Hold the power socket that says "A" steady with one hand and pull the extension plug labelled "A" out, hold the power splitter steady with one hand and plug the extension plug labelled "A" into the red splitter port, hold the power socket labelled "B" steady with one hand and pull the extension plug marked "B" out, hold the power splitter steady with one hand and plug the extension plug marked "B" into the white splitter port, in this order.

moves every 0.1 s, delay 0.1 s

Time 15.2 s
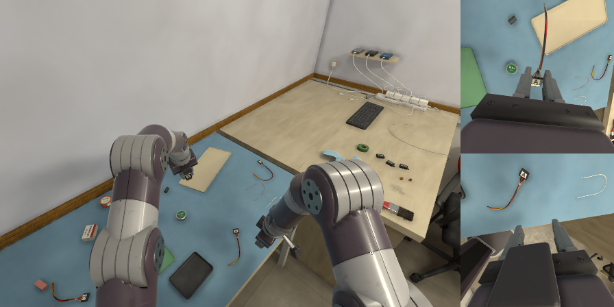C539 R531677354493594534563478575060e541562303 L457656408498594534586484548026e458567327

B497536557
B496541565
B496545571
B496547576
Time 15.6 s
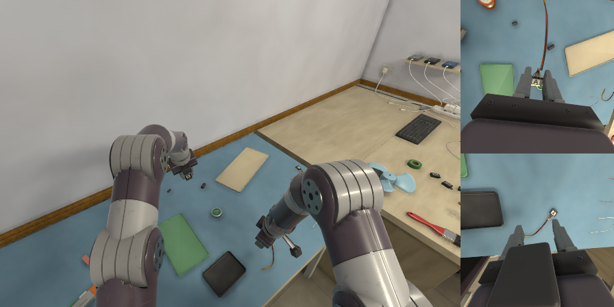C539 R531677353493594534563478575060e542562303 L458656408499594534586484548026e459566327

B495548578
B495549578
B496548576
B496547574
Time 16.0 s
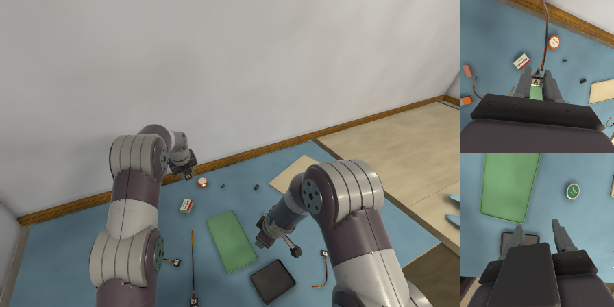C539 R532678353493594533563478575060e542562303 L458656408499594534586484548026e460566326

B496544570
B496540563
B497535555
B498529546
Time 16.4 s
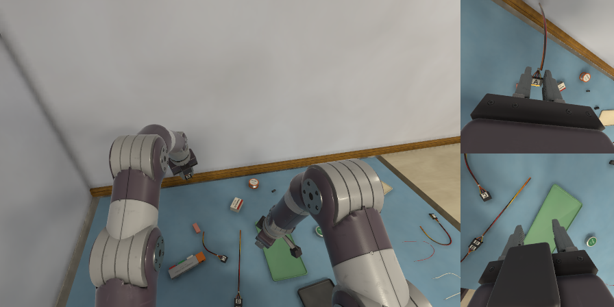C539 R532677353493594533563478575060e543562303 L458656408499594534586483548026e461566326

B498522536
B499515525
B500508513
hold
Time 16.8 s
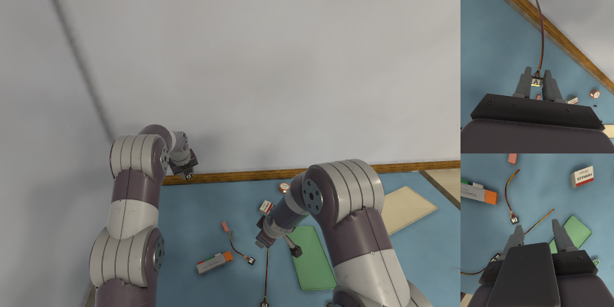C539 R533677354493594534563478575060e544562303 L459656408499594534586483548026e461566327

hold
hold
hold
hold
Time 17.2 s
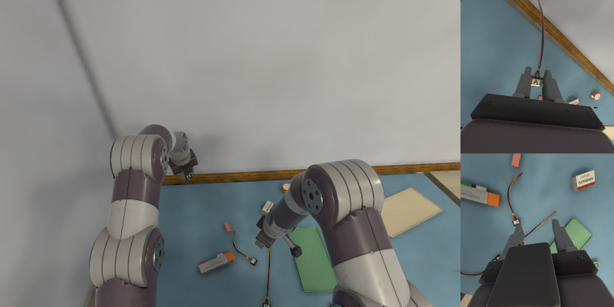C539 R532677354493594534563478575060e542562303 L458656408499594534586484548026e460566327

hold
hold
hold
hold
